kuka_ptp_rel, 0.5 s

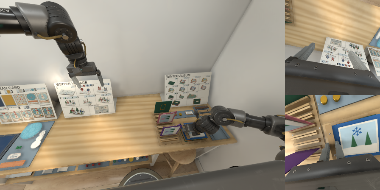R joints 43 67 -75 126 -56 -39 -48, 382 -351 57, 31 11 -94, -1 -99 -12, 19. L joints 124 22 -120 91 -75 31 154, 563 219 379, 0 0 -100, 0 100 0, 110. Torso joints 802. Base. Camera 130 -10 713, 69 -9 -72, -13 -99 0

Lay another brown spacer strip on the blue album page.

R: PTP_REL {A1 -2.18, A2 -0.55, A3 -0.23, A4 -1.98, A5 3.38, A6 -0.69, A7 -3.29}
R: GRIP(33.7)
